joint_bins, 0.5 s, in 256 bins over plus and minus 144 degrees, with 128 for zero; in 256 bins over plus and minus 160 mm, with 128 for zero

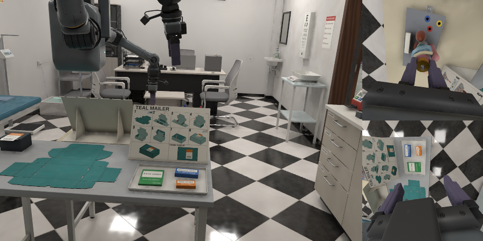R joints 5 126 14 124 -66 42 140, 374 -359 581, 12 19 -97, 2 -98 -19, 94. L joints 39 85 -67 85 -62 -2 -101, 335 614 190, 0 0 -100, -16 -99 0, 29. Torso joints 622. Base. Camera 264 -1461 681, 12 95 -28, 99 -12 4

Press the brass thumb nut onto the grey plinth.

128 128 128 128 128 128 128 255 129 128 128 128 128 128 81 119 128 128 128 128
